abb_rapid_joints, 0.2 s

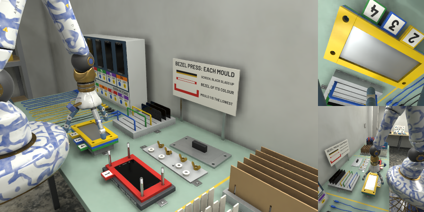R joints -7 18 12 142 -13 22 -64, 330 86 81, 0 -2 -100, -9 100 -2, 142, tips 0 -93 140, 80 46 140, -80 46 140. Torso joints 573. Base. Camera 96 -732 473, 51 78 -35, 83 -55 -2
MoveAbsJ [-7.2,18.1,12.1,141.6,-12.6,21.5,-64.5], vmax, fine, tool0;
g_MoveTo 142.1;
Set_thumb [0.0,-93.3,139.9];
Set_index [80.3,46.5,140.4];
Set_middle [-80.5,46.4,140.4];
Set_torso [572.8];
Set_base [0.0,0.0,0.0];

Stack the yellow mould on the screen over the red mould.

MoveAbsJ [-9.3,21.7,9.9,141.9,-15.0,17.8,-62.1], vmax, fine, tool0;
Set_thumb [0.0,-92.7,139.3];
Set_index [80.5,46.7,140.2];
Set_middle [-80.7,46.6,140.2];
Set_base [-0.1,0.0,0.0];
